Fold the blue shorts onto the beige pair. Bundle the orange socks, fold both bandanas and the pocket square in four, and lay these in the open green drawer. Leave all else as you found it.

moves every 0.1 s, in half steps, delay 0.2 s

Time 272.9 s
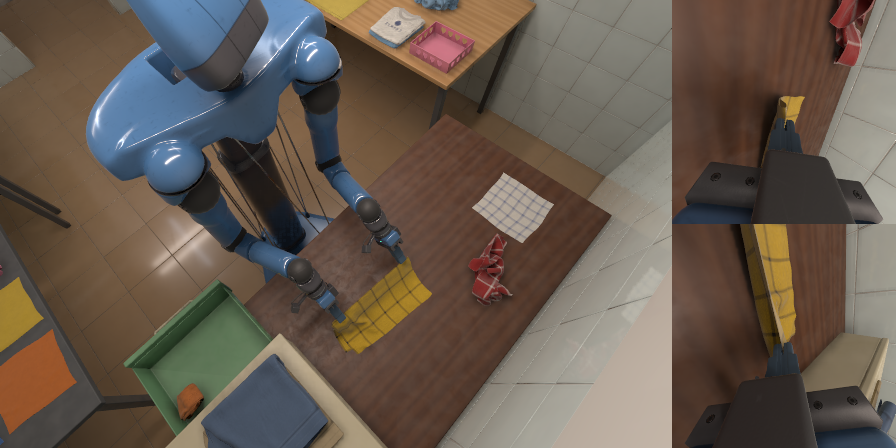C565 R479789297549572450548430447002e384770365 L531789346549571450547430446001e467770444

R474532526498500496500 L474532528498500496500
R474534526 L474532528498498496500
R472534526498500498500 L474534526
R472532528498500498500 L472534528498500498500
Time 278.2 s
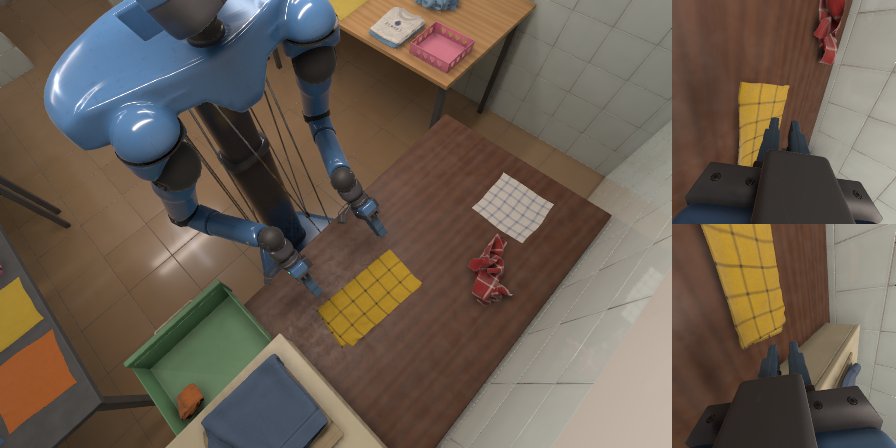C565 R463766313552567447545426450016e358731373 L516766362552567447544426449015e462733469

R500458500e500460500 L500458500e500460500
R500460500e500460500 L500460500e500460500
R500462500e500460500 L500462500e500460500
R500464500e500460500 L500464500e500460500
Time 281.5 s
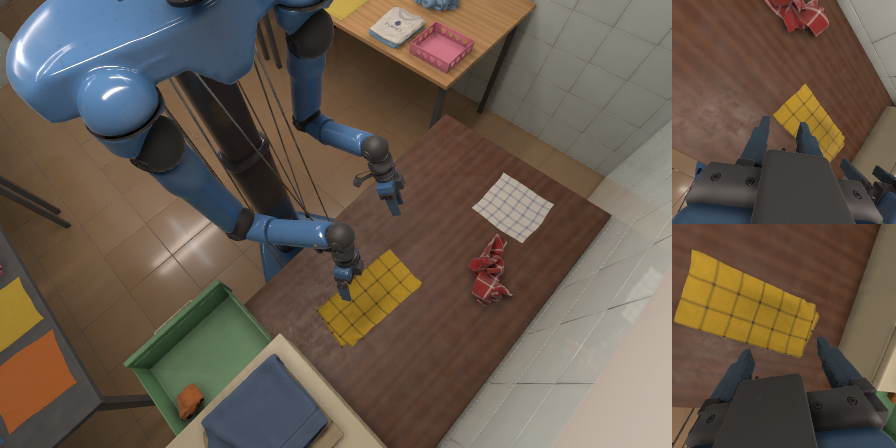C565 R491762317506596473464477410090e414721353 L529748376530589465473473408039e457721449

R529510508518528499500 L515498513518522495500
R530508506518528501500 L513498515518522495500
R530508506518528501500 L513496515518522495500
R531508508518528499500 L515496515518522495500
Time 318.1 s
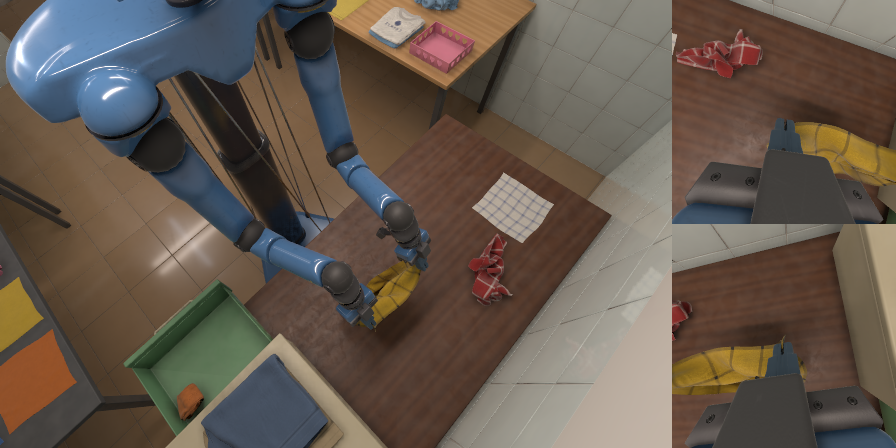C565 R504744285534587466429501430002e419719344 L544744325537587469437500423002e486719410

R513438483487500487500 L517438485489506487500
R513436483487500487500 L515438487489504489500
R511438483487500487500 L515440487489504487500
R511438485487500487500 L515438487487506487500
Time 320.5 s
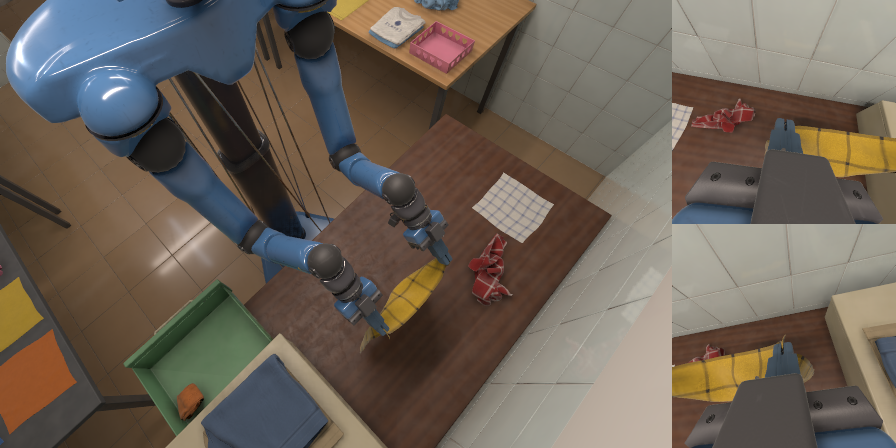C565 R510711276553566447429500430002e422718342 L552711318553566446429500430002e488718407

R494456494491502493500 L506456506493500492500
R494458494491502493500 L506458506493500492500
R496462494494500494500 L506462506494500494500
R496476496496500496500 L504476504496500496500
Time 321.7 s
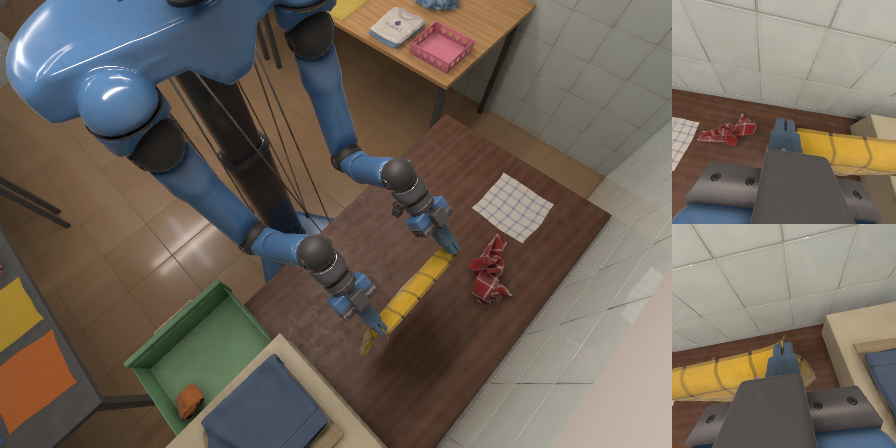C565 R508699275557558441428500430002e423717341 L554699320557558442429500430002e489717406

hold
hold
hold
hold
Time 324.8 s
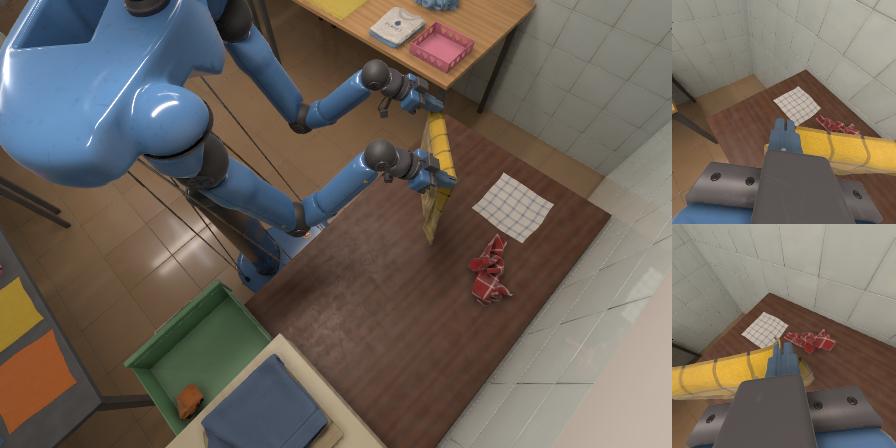C565 R560699376582558504505500400002e455717357 L556699440582558505506500400002e447717449

B492489568
L500498498 B493490563
B493491558
B494492553
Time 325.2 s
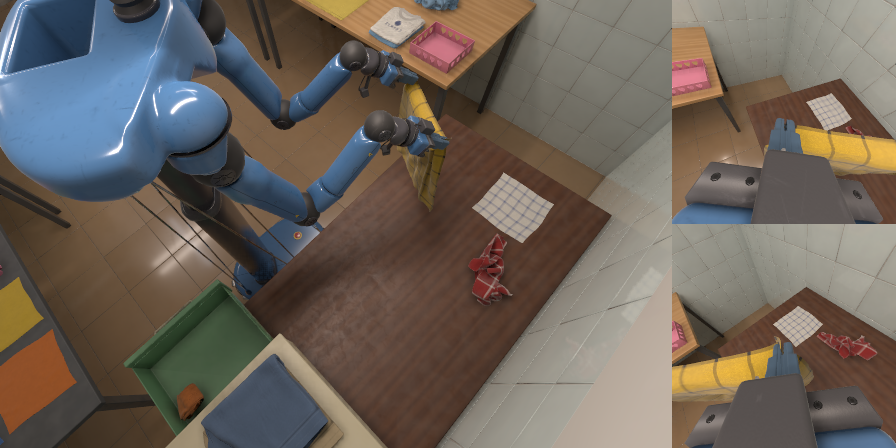C565 R558699406579557522527500404002e459717364 L540699468579558522527500404002e432717453

B495493546
B495495539
B496496531
B497497523
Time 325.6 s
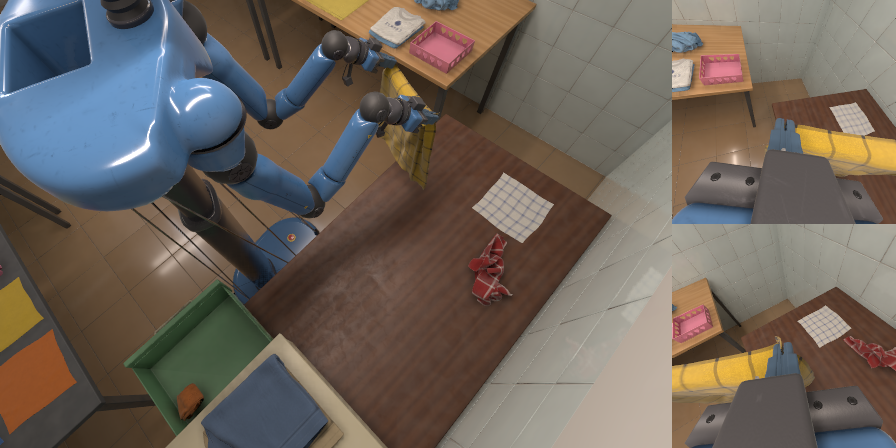C565 R553699427575558534541500409002e461717370 L525699485574558534542500409002e422717454

B498497516
B499499508
hold
hold
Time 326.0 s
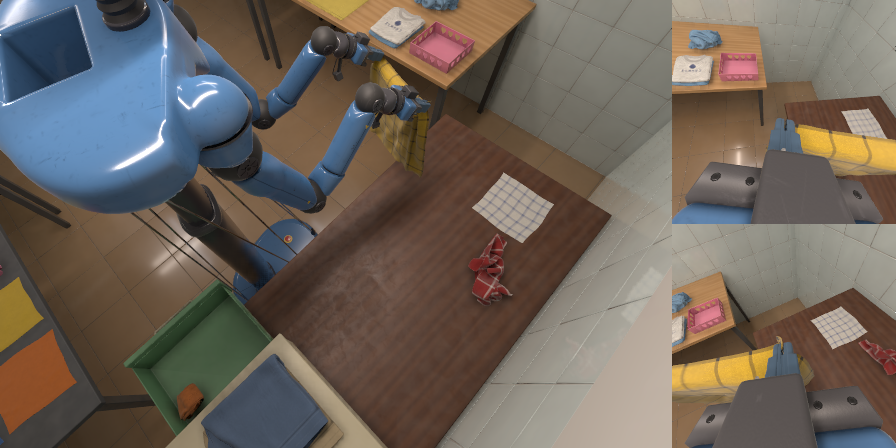C565 R549699435572557538547500412002e462717372 L518699492572558539548500412002e418717454

hold
hold
hold
hold
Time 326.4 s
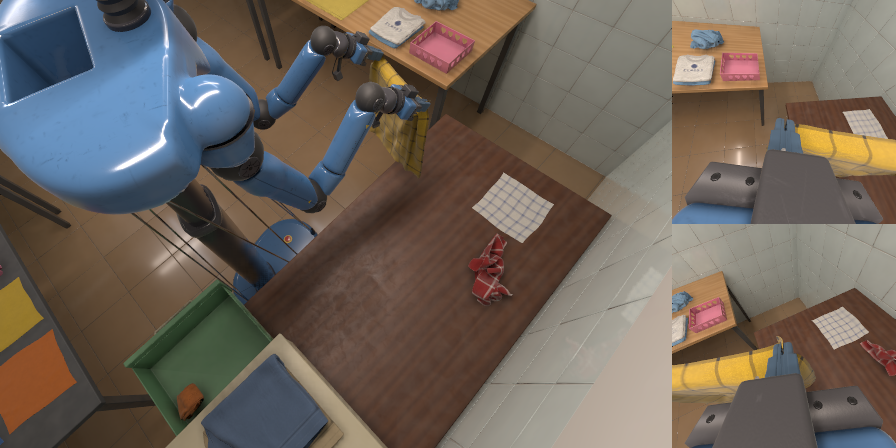C565 R549699435572558538547500412002e462717372 L519699492572558539548500412002e418717454

hold
hold
R500504500 L500504500
R500516500e500518500 L500516500e500518500
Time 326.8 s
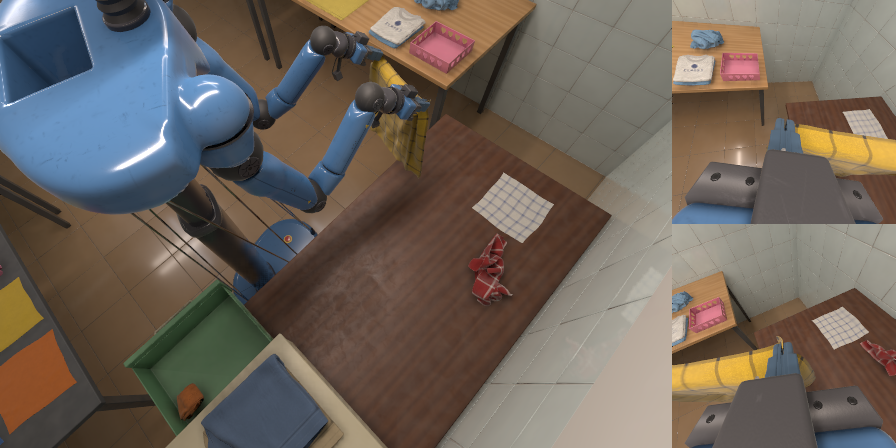C565 R549699435572558538547500412002e462717372 L518699492572558539548500412002e418717454

R500532500e500536500 L498534500e500536500
R500546500e498544498 L500546500e498544500
R500552500e494544494 L500550500e494544498
R500546500e498542496 L500546500e496542498
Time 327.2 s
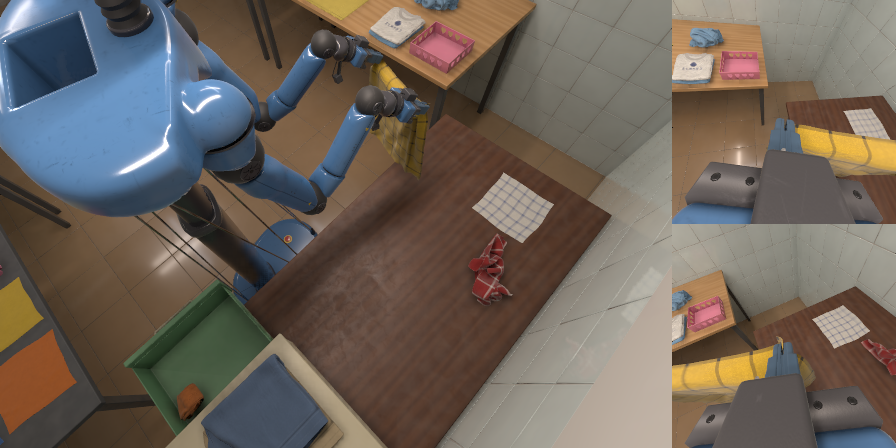C565 R549704435572557539547500412002e462724372 L518704492572558539548500412002e418724454

R500540500e500540500 L500540500e500540500
R498534498e502538502 L500534500e502538502
R498524498e506536506 L498524500e508536501
hold
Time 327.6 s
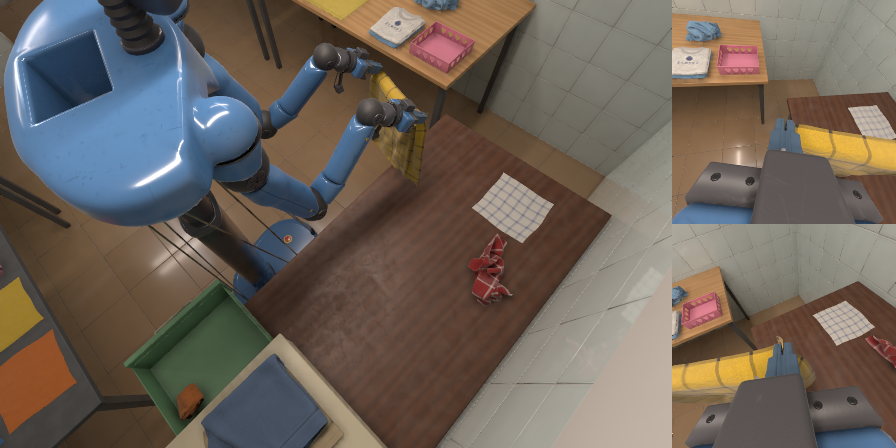C565 R549714435572557538547500412002e461733372 L519714492572558539548500412002e417732453

hold
hold
hold
hold
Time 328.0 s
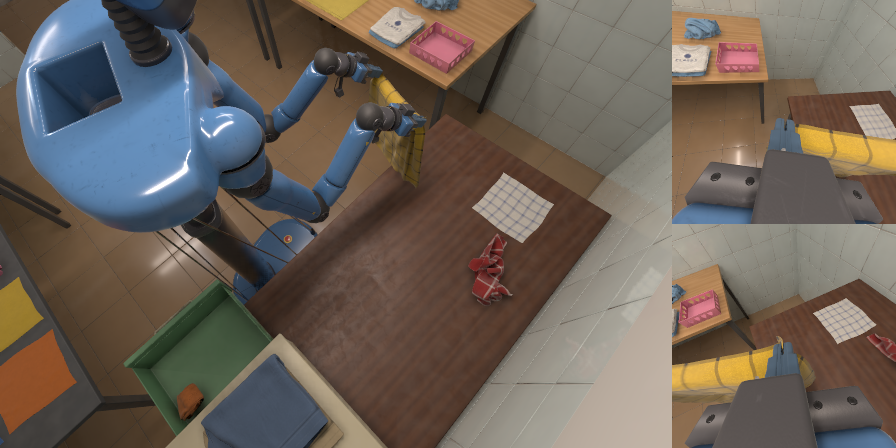C565 R549716435572558538547500412002e462735372 L519716492572558539548500412002e418735454

R500500500 L500500500
hold
hold
R510498495500498500500 L505500492498500500500
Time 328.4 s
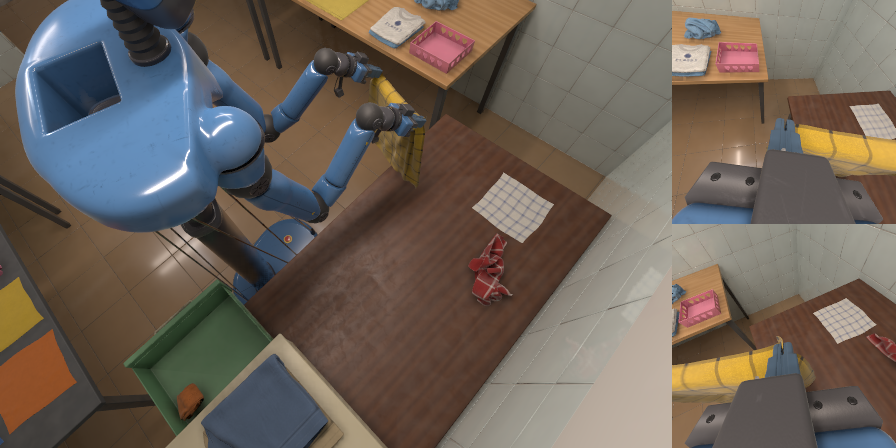C565 R549716435572558538547500412002e462735372 L518716492572558539548500412002e418735454

R521498490500494500500 L513500483496502498500
R537500485498492502500 L522500474494502496500
R547500481498490502500 L530500468492502497500
R549500479498490502500 L532500466490502497500
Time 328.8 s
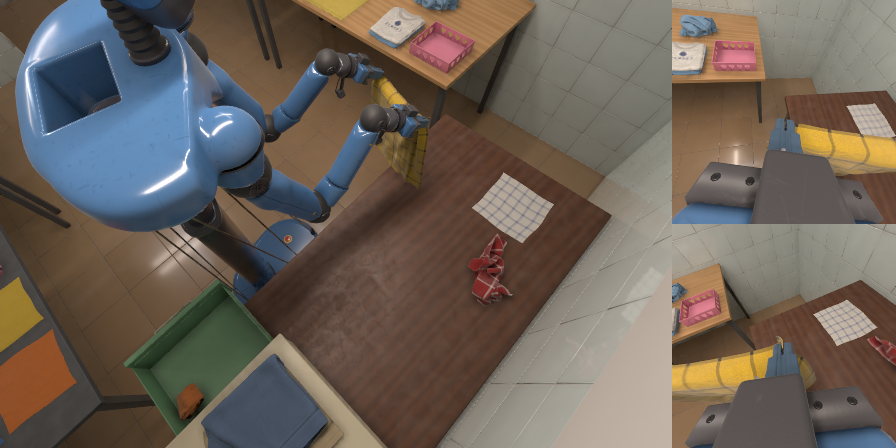C565 R554716433570558541550500413002e465734372 L521716489573558537547497412002e419734453

R549500479498490502500 L532500466490502497500
R549500481498488504500 L530498466490504497500
R549498481498488502500 L530498466490504497500
R549498479498490502500 L530500466490502497500
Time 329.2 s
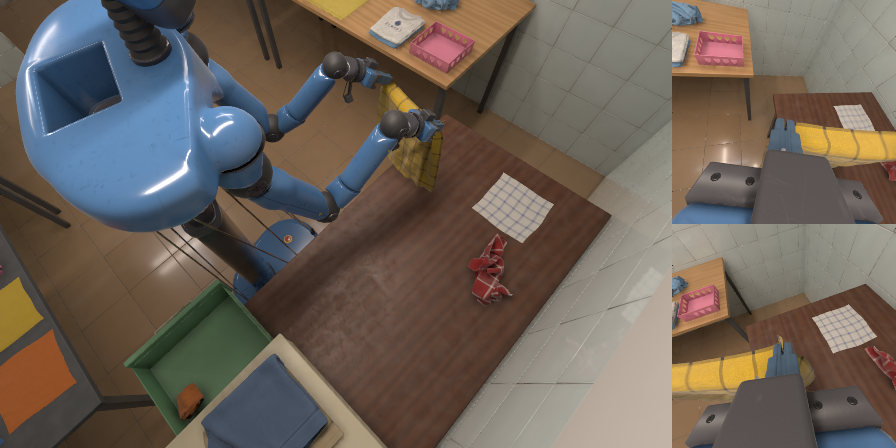C565 R565716429565560546557500418002e473731371 L528716481575559531545489411002e424733452

R549500479498490502500 L530498466490502497500
R549500479498490502500 L530500466490504497500
R549498479498490502500 L530500466490504497500
R549498481498490502500 L530498466492502495500
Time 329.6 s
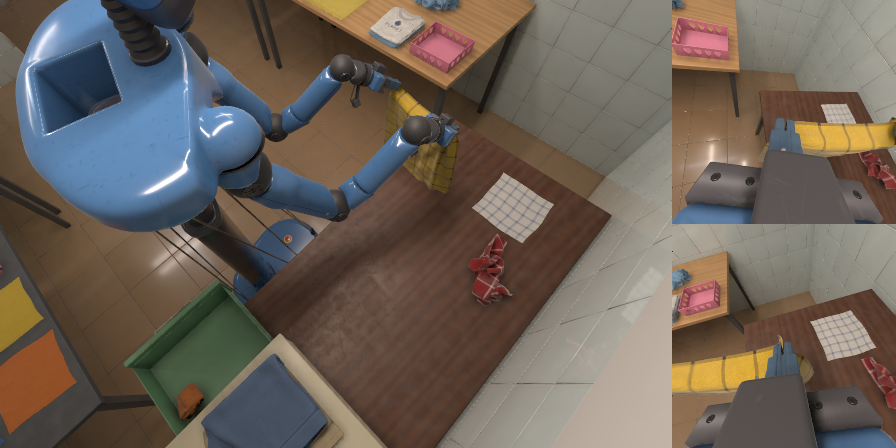C565 R576716424561562550564500423002e481728370 L535716474577559525543481412002e428731451

R547498481498490502500 L528498466492502497500
R537498483498492502500 L522498472492502497500
R525498488498494502500 L517498481494502498500
R512500493 L507500491
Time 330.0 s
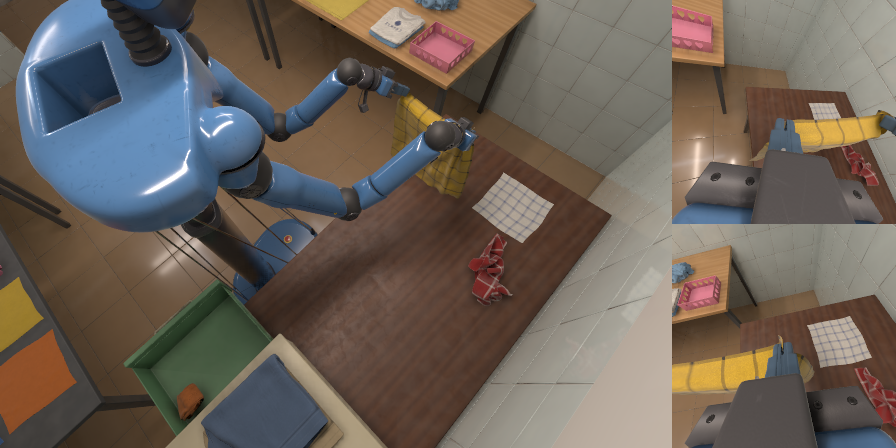C565 R586716420556564553569500428002e490723368 L541716467579558520541474412002e431729449

L502500498
L498500500500500498500
L498498500
hold
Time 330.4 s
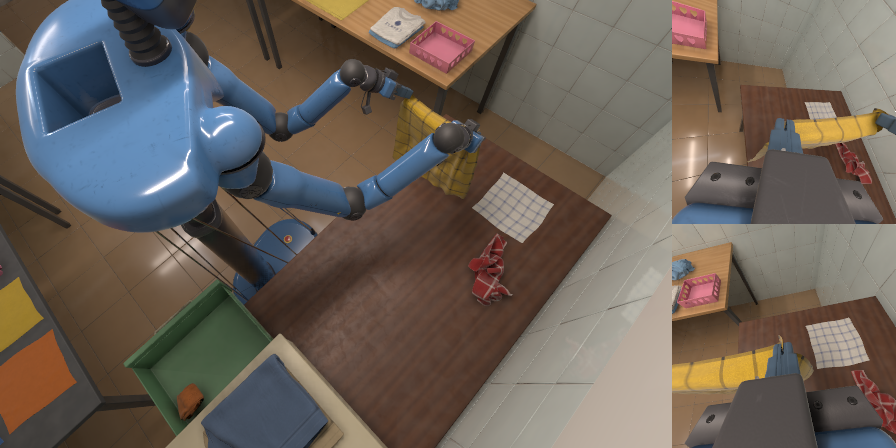C565 R587716419555565553570500428002e491722368 L542716466579558519541473413002e431729449

hold
hold
hold
R500498500
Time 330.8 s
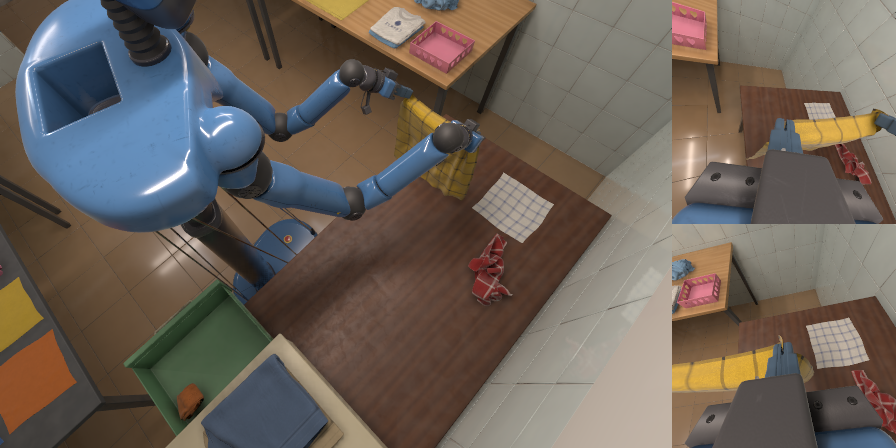C565 R587716419555565553570500428002e491722368 L542716465579558519540473413002e431729449

hold
hold
hold
hold
hold
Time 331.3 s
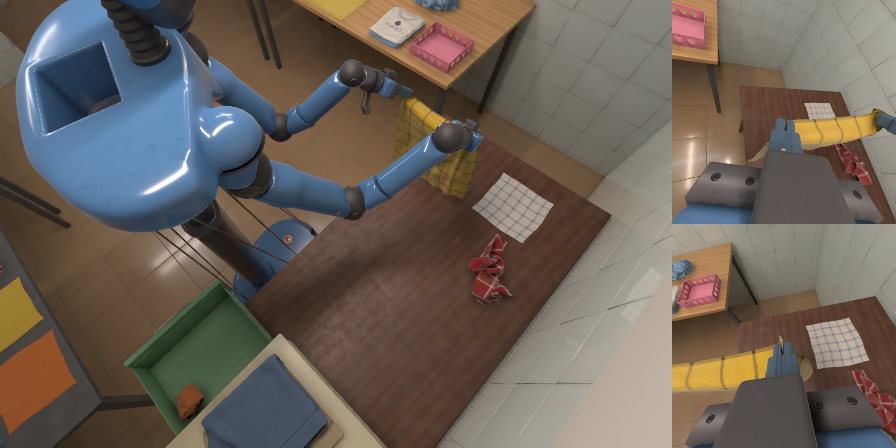C565 R587716420555565553570500428002e491722368 L542716466579558519540473413002e431729449

hold
hold
hold
R494510504 L494506502498500502500
R488520505500498502500 L488512505
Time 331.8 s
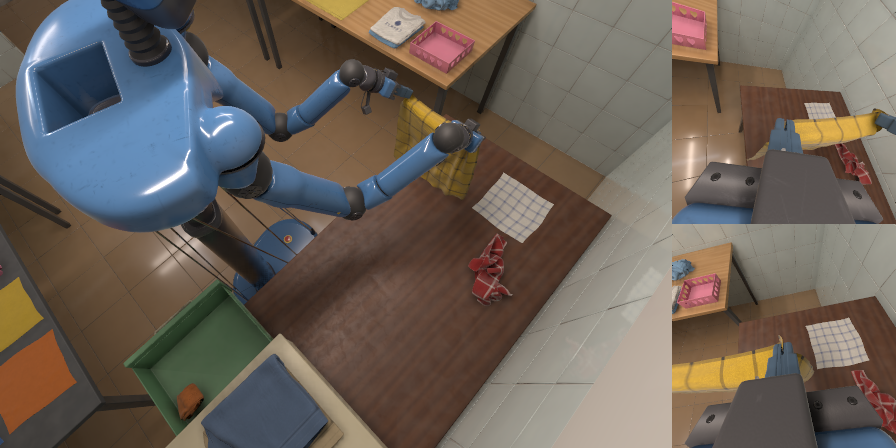C565 R587716420555565553570500428002e491722368 L542716466579558519540473413002e431729449

R480528501498498502500 L480518501498500502500
R474532496496500502500 L472522496496500502500
R467534486496500504500 L467524486496500504500
R466530478496500504500 L466524476496500504500
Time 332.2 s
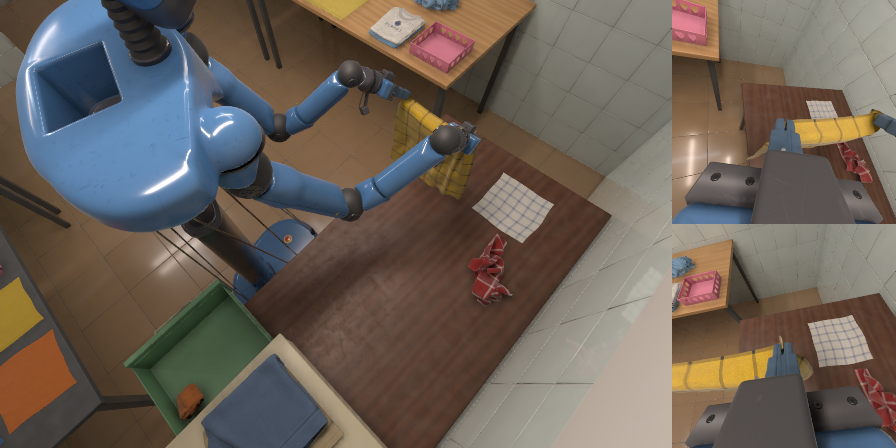C565 R584721420554566553570500429002e487725367 L539720466578560518541472413002e427731449

R466522470496500504500 L466520468496500504500
R466518466496498504500 L466516466496500504500
R465514464496498504500 L466514466496500504500
R465514464494500504500 L466514466494500504500
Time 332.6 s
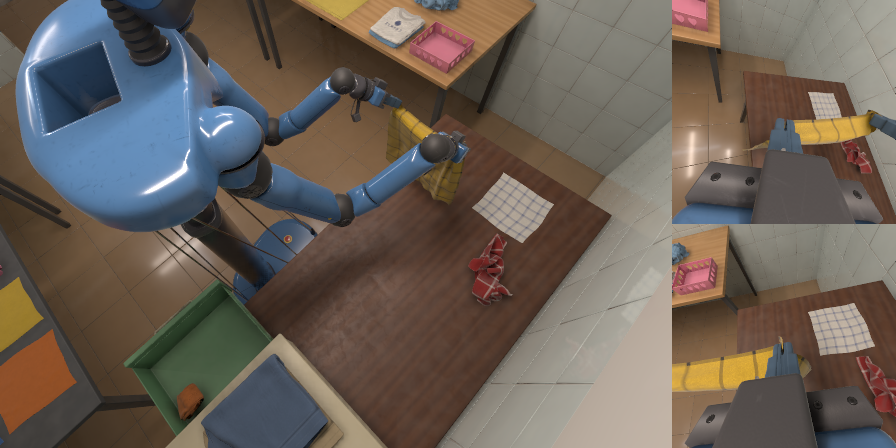C565 R577727415552569551570500429002e481729364 L532724461576563516542471414002e421734447

R466516466494500506500 L466516466494500504500
R466520468494500506500 L466520466494500504500
R468522468492500507500 L468522466492502507500
R468524466493500509500 L468524468490502507500
